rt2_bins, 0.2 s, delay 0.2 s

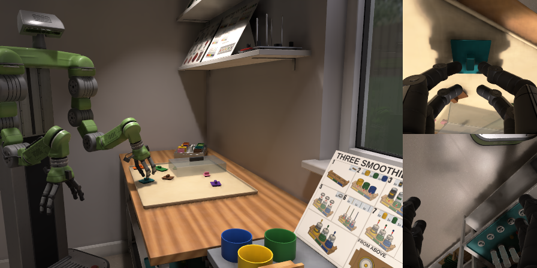R 400 -229 37, 0 0 -100, 0 100 0, 126, tips 18 -74 147, 18 74 147, -18 74 147, -18 -74 147. L 470 212 47, 12 32 -94, -94 35 0, 20, tips 19 18 147, 18 -18 146, -18 -18 147, -18 18 147. Base. Camera 1385 -988 480, -45 88 -16, 89 45 -1

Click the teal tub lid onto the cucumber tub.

0 128 128 128 128 128 128 0 128 128 128 128 128 128 128 128 128 128 128 128 128 128 126 128 128 128 214 128 128 128 128 128 128 128 128 128 128 128 128 128 128 128
